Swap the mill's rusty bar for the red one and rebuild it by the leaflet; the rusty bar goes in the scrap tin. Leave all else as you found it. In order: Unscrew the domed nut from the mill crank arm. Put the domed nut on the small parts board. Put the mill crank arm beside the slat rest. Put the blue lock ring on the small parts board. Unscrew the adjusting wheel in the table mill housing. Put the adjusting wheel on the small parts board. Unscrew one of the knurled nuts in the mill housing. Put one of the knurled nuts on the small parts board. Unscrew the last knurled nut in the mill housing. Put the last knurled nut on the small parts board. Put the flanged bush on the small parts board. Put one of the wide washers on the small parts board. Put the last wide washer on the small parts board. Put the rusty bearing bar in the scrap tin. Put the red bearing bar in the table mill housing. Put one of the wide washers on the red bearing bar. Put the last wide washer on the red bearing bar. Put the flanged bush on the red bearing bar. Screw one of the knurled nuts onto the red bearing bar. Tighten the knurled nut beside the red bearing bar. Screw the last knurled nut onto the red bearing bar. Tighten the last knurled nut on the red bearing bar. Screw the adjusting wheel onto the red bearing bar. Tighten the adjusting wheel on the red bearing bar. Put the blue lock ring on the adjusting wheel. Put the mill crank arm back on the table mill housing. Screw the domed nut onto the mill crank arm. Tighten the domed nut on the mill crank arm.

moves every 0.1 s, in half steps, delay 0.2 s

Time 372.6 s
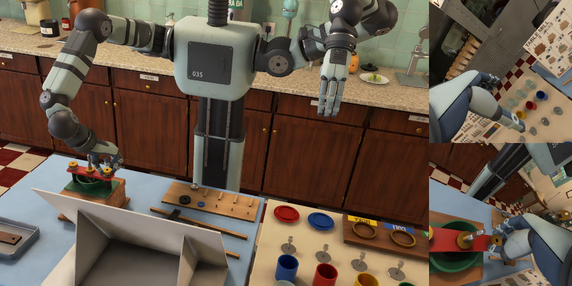C531 R435655466500600500585500552017t513525604i521553605m505555605r492534550e425564502 L567585440500600500525500597081t513510603i518411604m503411605r489410602e616551509

R501498502498608501500i498492498r500501498
R501498502500610503500
R501498502501610502500
R501500502500610500500e495468531
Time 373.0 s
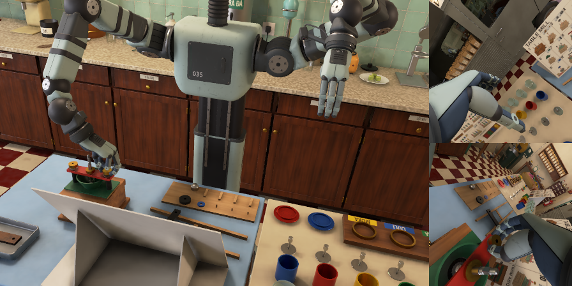C531 R435655467500600500596500472017t513524604i521553605m505554605r492535548e417554513 L567585440500600500525500597081t513510603i518411604m503411605r489410602e616551509

R501500502498610501500
R501498502500610503500
R500500503501602502500e545480485
R500500503501590502500e531496481
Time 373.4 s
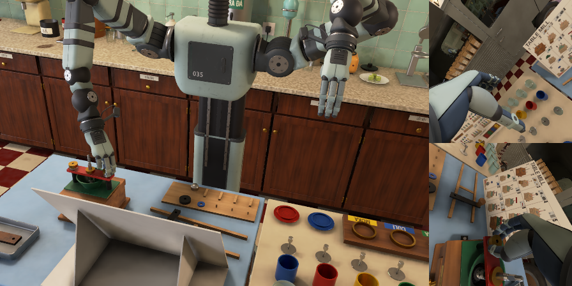C531 R435655467500600500544500410017t512524604i520553605m505555605r492535547e417546519 L567585440500600500525500597081t513510603i518411604m503411605r489410602e616551509

R500500503501582502500e547500469
R498500504500580503500
R500500503500580503500e595506451
R498500501503582503500
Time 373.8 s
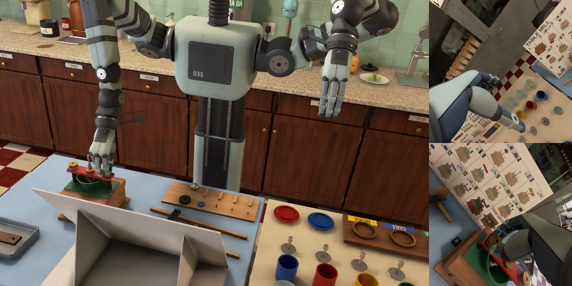C531 R436655466501600500475501403017t512524604i520553605m505555605r492535547e426543515 L567585439500600500525500597081t513510603i518411604m503411605r489410602e616551509

R498500501501592502500
R497500503500604503500
R496498501500610503500e548540466
R496498501501612502500
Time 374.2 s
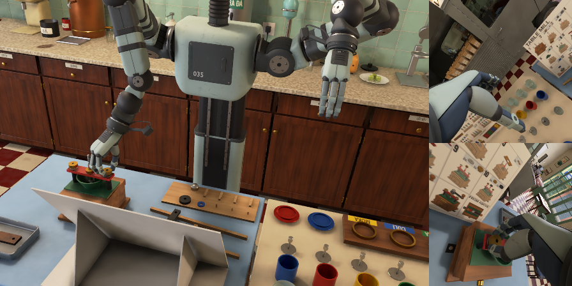C531 R436655466501600500422500437017t513525604i520553605m505555605r492535547e445545506 L568585439500600500525500597081t513510603i518411604m503411605r489410602e616551509

R496498501500612500500
R497498503498610501500
R497498503500610503500
R497498503501610502500e509562474
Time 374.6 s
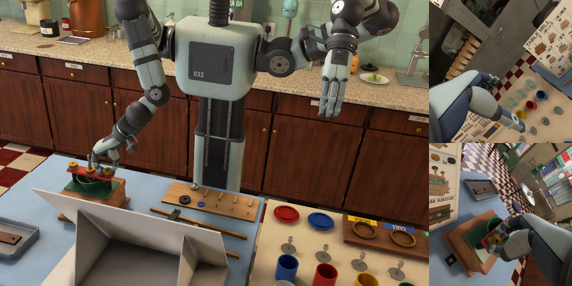C531 R436655466500600500401500516017t513524604i520553605m505555605r492535547e452554499 L568585439500600500525500597081t513510603i518411604m503411605r489410602e616551509

R497498503500610500500e508554479
R498498504498608501500
R498498504498608501500e477546489
R500498503497608500500e452528497
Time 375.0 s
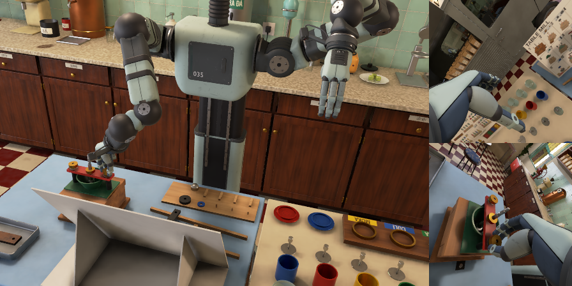C531 R436656466500600500446500584017t512524604i520553605m505555605r492535547e453566494 L567585439500600500525500597081t513510603i518411604m503411605r489410602e616551509

R500500503499608498500t501518494i498491496r500501500e423518506
R500500503500604500500e398514517
R500498503500568500500
hold
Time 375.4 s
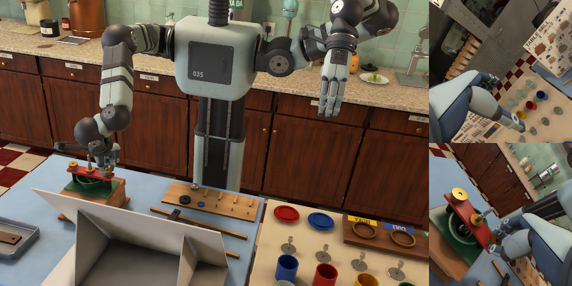C531 R436655467500600500535500594017t512525604i520554605m505555605r492536547e436573495 L567585440500600500525500597081t513510603i518411604m503411605r489410602e616551509

hold
hold
Rt502514496i499492498m500492497
R501498502499496498500t500506499i499497499m500497499
